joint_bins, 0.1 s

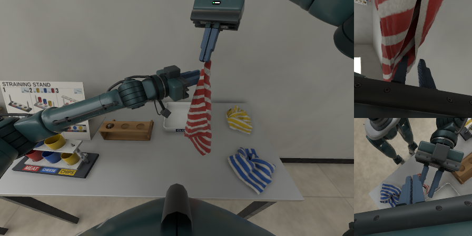R joints 117 14 -98 51 141 -115 77, 471 -73 460, -44 23 -87, 48 88 -1, 2. L joints 70 34 -72 112 24 -18 51, 507 -69 391, 50 -86 0, 86 50 0, 22. Torso joints 495. Base. Head 0 43. Camera 112 0 578, 73 0 -68, 0 -100 0

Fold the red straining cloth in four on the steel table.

128 128 128 128 128 128 128 9 128 129 128 129 128 128 128 51 128 128 128 128 128 128
